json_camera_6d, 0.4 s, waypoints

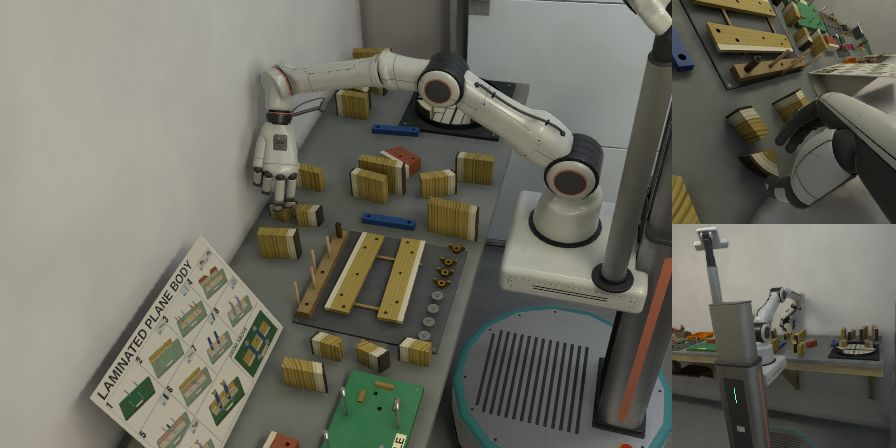R -143 -78 1911, -16 66 73, 8 75 -66, 50, tips 21 31 177, 34 103 178, 9 102 178, -14 58 94, -31 55 85. Base. Camera 2164, -9 -73 -68
{"arm": {"position": [-0.143, -0.078, 1.911], "rotation": [0.984, 0.044, 0.173, 0.083, 0.747, -0.660], "gripper": 0.050, "thumb": [0.021, 0.031, 0.177], "index": [0.034, 0.103, 0.178], "middle": [0.009, 0.102, 0.178], "ring": [-0.014, 0.058, 0.094], "little": [-0.031, 0.055, 0.085]}, "base": [0.000, 0.000, 0.000]}

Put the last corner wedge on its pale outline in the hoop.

{"arm": {"position": [-0.139, -0.050, 1.937], "rotation": [0.984, 0.043, 0.172, 0.083, 0.746, -0.660], "gripper": 0.050, "thumb": [0.021, 0.031, 0.177], "index": [0.034, 0.103, 0.178], "middle": [0.009, 0.102, 0.178], "ring": [-0.014, 0.058, 0.093], "little": [-0.030, 0.055, 0.084]}, "base": [0.000, 0.000, 0.000]}
